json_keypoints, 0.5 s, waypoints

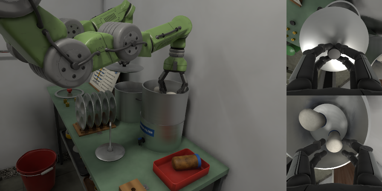R 632 -41 1050, 0 0 -100, 72 -69 0, 42, tips 19 -29 147, 18 29 146, -18 29 146, -18 -30 146. L 578 290 1112, 0 0 -100, 50 -87 0, 6, tips 19 10 145, 18 -12 145, -18 -13 145, -18 13 145. Base. Camera 96 -605 1319, 53 77 -36, 83 -55 6
{"right": {"points": [631.7, -40.5, 1170.1, 609.0, -19.2, 1050.1, 654.2, -62.1, 1050.1], "thumb": [19.0, -29.3, 146.6], "index": [18.4, 29.0, 146.4], "middle": [-18.4, 28.8, 146.2], "ring": [-18.4, -29.6, 146.4]}, "left": {"points": [578.5, 290.0, 1232.1, 584.7, 278.7, 1112.1, 571.8, 301.0, 1112.1], "thumb": [19.0, 10.1, 145.0], "index": [18.4, -11.6, 144.6], "middle": [-18.4, -12.6, 144.8], "ring": [-18.4, 12.6, 144.8]}, "base": [0.0, 0.0, 0.000]}

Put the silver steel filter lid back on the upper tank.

{"right": {"points": [632.2, -40.1, 1161.1, 606.5, -22.1, 1041.1, 657.5, -58.6, 1041.1], "thumb": [18.9, -29.5, 146.6], "index": [18.4, 28.7, 146.4], "middle": [-18.4, 28.4, 146.2], "ring": [-18.4, -29.9, 146.4]}, "left": {"points": [578.3, 290.0, 1232.7, 583.1, 281.2, 1112.8, 573.1, 298.5, 1112.7], "thumb": [14.8, -13.9, 130.6], "index": [29.4, 23.4, 122.6], "middle": [-8.4, 25.4, 118.8], "ring": [-8.4, -24.4, 120.8]}, "base": [0.1, 0.0, 0.000]}
